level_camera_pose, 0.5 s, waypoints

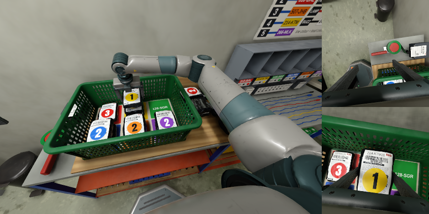R -177 450 509, -5 97 25, 98 0 20, 117. L -534 301 151, 0 100 0, -20 0 98, 128. Base. Head -18 46. Camera 595, 0 72 69, 100 0 0
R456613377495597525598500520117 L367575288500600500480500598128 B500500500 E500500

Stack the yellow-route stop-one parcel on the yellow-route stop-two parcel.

R456616377495597525598500520107 E501500
